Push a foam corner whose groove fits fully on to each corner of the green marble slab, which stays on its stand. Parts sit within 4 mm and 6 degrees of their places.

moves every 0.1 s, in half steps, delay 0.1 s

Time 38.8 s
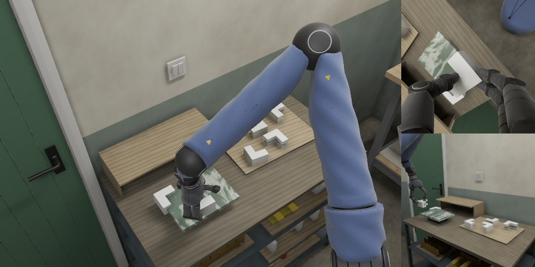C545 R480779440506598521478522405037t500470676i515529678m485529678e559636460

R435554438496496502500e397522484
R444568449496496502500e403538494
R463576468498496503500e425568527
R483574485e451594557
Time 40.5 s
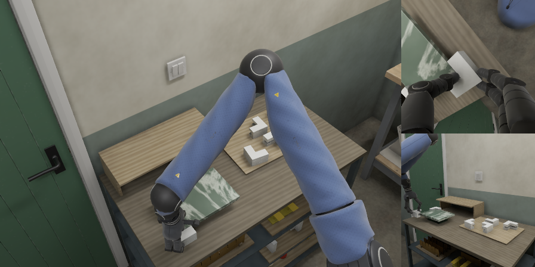C545 R467803429505598520481520404037t500470676i515529678m485529678e534657468

R503500502
R504502505
R504504505
R504504505
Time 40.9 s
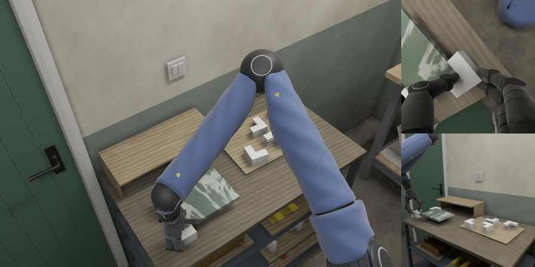C545 R467804431505598520481520404037t500470676i515529678m485529678e534658469

R504502505503500499500
R504502505
R504502505
R506500506
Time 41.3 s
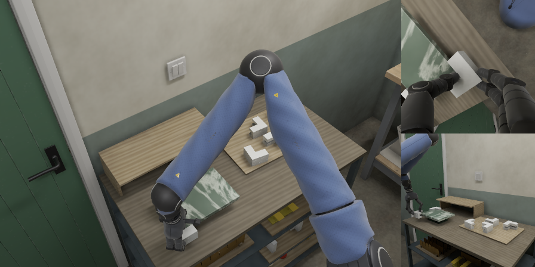C545 R468806432505598521481521404037t500470676i515529678m485529678e534658469

R505498508
R504498509
R502498508
R502496508
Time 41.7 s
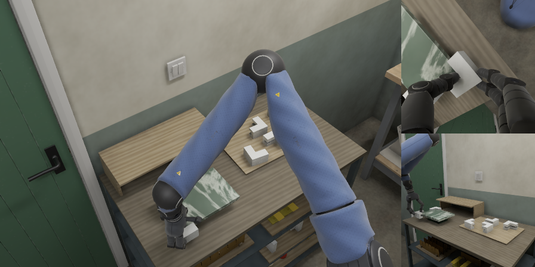C545 R468806435505598521481521404037t500470676i515529678m485529678e535659470

R505496508
R505498508
R504498509
R504496509
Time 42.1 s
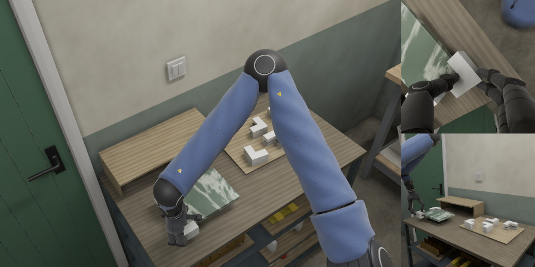C545 R468806437505598521481521404037t500470676i515529678m485529678e537659471

R504498509
R504498509
R504496509
R504498509
